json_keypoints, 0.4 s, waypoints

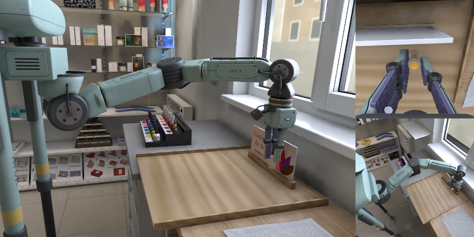R 830 -150 106, 1 0 -100, 0 -100 0, 19. Base. Camera 390 -801 402, 21 95 -25, 98 -21 2
{"arm": {"points": [829.1, -149.4, 226.1, 829.7, -130.3, 106.0, 829.8, -169.1, 106.2]}, "base": [0.0, 0.0, 0.000]}

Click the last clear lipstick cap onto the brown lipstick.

{"arm": {"points": [755.3, -6.7, 272.2, 755.4, 8.1, 152.2, 755.5, -22.0, 152.2]}, "base": [-0.1, 0.0, 0.000]}
